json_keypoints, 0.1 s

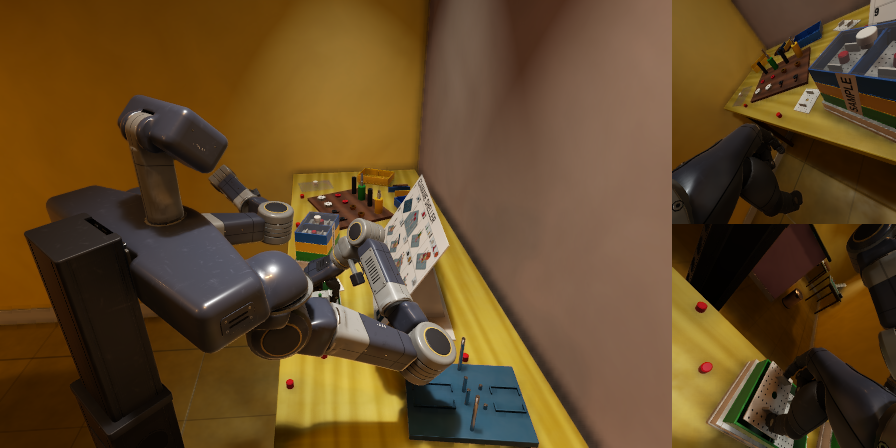R 376 -21 101, 17 17 -97, -70 71 0, 34, tips 16 12 124, 15 77 125, 6 45 63, -10 43 56, -22 42 51. L 537 414 102, -1 -1 -100, -99 -15 1, 39, tips 15 -10 124, 15 -84 125, 6 -44 74, -10 -40 66, -22 -39 60. Base. Camera -275 -671 795, 66 59 -46, 66 -75 -2
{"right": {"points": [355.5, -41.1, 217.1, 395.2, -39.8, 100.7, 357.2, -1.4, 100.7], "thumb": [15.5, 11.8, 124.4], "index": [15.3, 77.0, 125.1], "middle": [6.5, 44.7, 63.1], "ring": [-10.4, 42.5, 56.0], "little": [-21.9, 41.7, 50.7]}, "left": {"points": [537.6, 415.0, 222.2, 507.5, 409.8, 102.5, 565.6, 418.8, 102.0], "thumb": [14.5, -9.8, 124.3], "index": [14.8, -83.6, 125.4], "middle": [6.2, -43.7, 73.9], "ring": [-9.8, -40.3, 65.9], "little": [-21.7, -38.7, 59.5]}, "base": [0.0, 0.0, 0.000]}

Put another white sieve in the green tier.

{"right": {"points": [355.6, -40.6, 215.4, 389.9, -34.0, 99.0, 362.7, -6.4, 99.0], "thumb": [16.5, 24.8, 123.4], "index": [16.3, 65.5, 123.3], "middle": [6.5, 44.7, 63.0], "ring": [-10.6, 42.8, 55.7], "little": [-21.5, 41.7, 50.6]}, "left": {"points": [537.6, 415.0, 222.4, 507.5, 409.8, 102.6, 565.6, 418.8, 102.1], "thumb": [14.5, -9.1, 124.3], "index": [14.8, -84.0, 125.3], "middle": [6.2, -43.9, 73.7], "ring": [-9.9, -40.4, 65.3], "little": [-21.2, -39.5, 58.9]}, "base": [0.1, 0.3, 0.000]}
